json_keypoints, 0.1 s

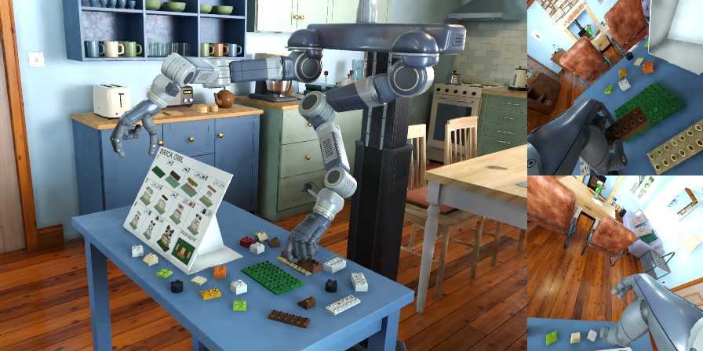R 712 -167 342, 0 0 -100, 92 -38 0, 60, tips 15 10 124, 24 84 125, 6 84 125, -10 40 67, -21 39 60. L 406 152 63, 0 0 -100, -100 3 0, 16, tips 17 -25 107, 17 -66 108, 6 -45 63, -10 -43 56, -22 -42 51. Base. Camera 1239 975 641, -62 -73 -28, -77 64 3
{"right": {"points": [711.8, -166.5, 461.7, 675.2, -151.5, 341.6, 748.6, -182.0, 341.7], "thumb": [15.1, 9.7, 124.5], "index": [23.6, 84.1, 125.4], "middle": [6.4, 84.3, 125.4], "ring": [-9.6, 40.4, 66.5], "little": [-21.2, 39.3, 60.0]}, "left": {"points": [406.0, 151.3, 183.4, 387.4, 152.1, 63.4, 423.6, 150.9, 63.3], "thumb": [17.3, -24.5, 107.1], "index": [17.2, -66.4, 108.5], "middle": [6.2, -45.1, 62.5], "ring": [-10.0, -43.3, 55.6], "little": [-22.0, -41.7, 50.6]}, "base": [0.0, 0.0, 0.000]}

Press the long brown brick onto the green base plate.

{"right": {"points": [711.7, -166.3, 461.4, 674.9, -151.4, 341.3, 748.4, -182.0, 341.4], "thumb": [15.2, 9.7, 124.5], "index": [23.8, 84.7, 125.4], "middle": [6.4, 84.5, 125.4], "little": [-21.0, 39.3, 60.1]}, "left": {"points": [428.7, 115.3, 167.9, 418.1, 116.1, 47.9, 438.9, 115.3, 47.9], "thumb": [17.3, -33.9, 103.3], "index": [19.1, -54.5, 103.2], "middle": [6.3, -45.1, 62.5], "ring": [-10.1, -43.5, 55.5], "little": [-21.6, -41.7, 50.9]}}
